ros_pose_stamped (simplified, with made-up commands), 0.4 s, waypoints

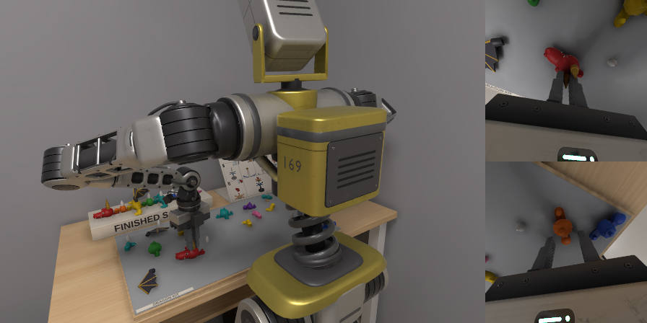R 255 -265 34, 0 0 -100, -80 -60 0, 42. L 307 152 56, -1 1 -100, 26 -97 -1, 11. Base. Camera -405 377 516, 83 -48 -27, -51 -86 -4
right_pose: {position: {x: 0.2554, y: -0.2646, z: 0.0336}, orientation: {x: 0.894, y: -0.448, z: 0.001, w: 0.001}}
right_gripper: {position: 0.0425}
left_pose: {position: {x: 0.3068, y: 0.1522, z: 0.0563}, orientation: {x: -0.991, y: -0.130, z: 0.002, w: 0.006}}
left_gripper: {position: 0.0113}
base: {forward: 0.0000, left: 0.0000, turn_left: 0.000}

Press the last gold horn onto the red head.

right_pose: {position: {x: 0.2548, y: -0.2637, z: 0.0296}, orientation: {x: 0.894, y: -0.447, z: 0.001, w: 0.000}}
right_gripper: {position: 0.0000}
left_pose: {position: {x: 0.3069, y: 0.1522, z: 0.0554}, orientation: {x: -0.991, y: -0.130, z: 0.002, w: 0.006}}
left_gripper: {position: 0.0440}
